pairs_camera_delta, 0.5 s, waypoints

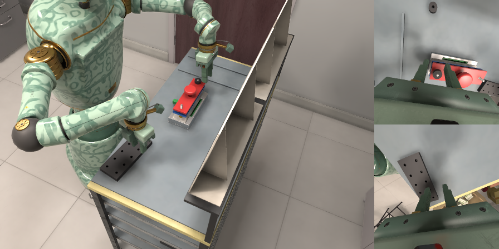R -159 71 1040, -4 63 77, 77 52 -38, 30. L 80 -192 1257, 4 74 67, -43 62 -66, 39. Base. Camera 984, 4 -63 -77

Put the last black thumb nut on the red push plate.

R: position x=+0 y=+0 z=+0 | L: position x=+14 y=+5 z=+5 rotation rx=-4.5 ry=-14.8 rz=-15.1 grip=+4 | base forward=+0 left=+0 turn_left=+0.0
